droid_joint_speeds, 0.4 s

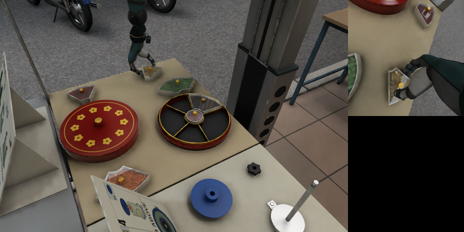R joints 34 86 88 1 -21, 386 -221 48, -53 11 -84, 81 -21 -55, 55, tips 15 12 124, 23 81 125, 6 82 125. Torso joints 965. Base. Camera 700 705 701, -31 -64 -70, -90 44 1

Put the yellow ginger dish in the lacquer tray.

[0.06, -0.13, 0.70, -1.34, 0.48, 0.69, 0.000, 0.015, 0.000, 0.000, -0.018, 0.000, 0.000, -0.021, 0.000, -0.001, 0.000, 0.000, 0.000]
